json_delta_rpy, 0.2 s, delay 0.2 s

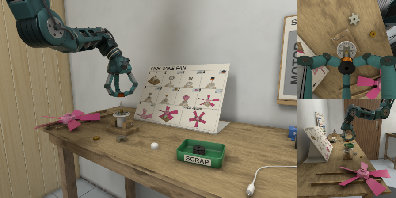R 311 346 926, 0 0 -100, -98 22 0, 30, tips 0 -23 135, 20 12 135, -21 12 135. Base. Camera 362 -414 1035, 8 98 -16, 100 -9 -3

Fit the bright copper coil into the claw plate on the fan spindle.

{"arm": {"grip": 0.10}}
